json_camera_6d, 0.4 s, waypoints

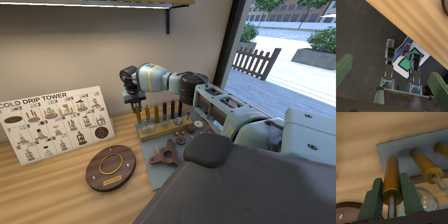R -177 -9 690, 0 78 62, 92 -24 30, 24. L -278 158 45, 0 79 62, 64 -47 60, 110. Base. Head -50 38. Camera 556, 0 -79 -62
{"right": {"position": [-0.177, -0.009, 0.690], "rotation": [-0.382, -0.573, 0.725, 0.924, -0.238, 0.299], "gripper": 0.024}, "left": {"position": [-0.278, 0.158, 0.045], "rotation": [-0.767, -0.393, 0.507, 0.642, -0.474, 0.603], "gripper": 0.110}, "base": [0.000, 0.000, 0.000], "head": [-0.874, 0.663]}

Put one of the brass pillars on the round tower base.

{"right": {"position": [-0.196, -0.033, 0.637], "rotation": [-0.526, -0.529, 0.666, 0.851, -0.326, 0.413], "gripper": 0.015}, "left": {"position": [-0.278, 0.158, 0.045], "rotation": [-0.767, -0.393, 0.507, 0.642, -0.474, 0.603], "gripper": 0.110}, "base": [0.000, 0.000, 0.000], "head": [-0.874, 0.661]}
